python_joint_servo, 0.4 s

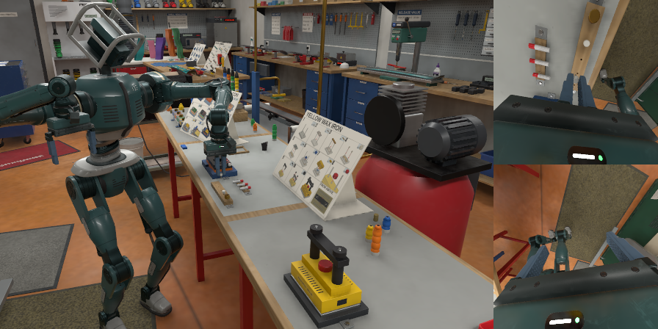R joints 109 75 -86 117 -74 108 -134, 358 -333 232, 0 0 -100, 0 -100 0, 110. L joints 96 23 -103 76 -82 82 22, 540 113 82, -1 1 -100, -50 -87 0, 10. Torso joints 392. Base. Camera 1483 -847 622, -61 71 -36, 76 65 -1
right.servo_j([1.909, 1.302, -1.493, 2.051, -1.293, 1.881, -2.345])
right.gripper.move(0.110)
left.servo_j([1.672, 0.402, -1.791, 1.325, -1.433, 1.428, 0.380])
left.gripper.move(0.010)
torso.move(0.392)
base.move(0.000, 0.000, 0.000)

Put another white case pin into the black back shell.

right.servo_j([1.908, 1.303, -1.493, 2.051, -1.294, 1.880, -2.345])
left.servo_j([1.772, 0.753, -1.822, 1.764, -1.439, 1.446, 0.461])
left.gripper.move(0.000)
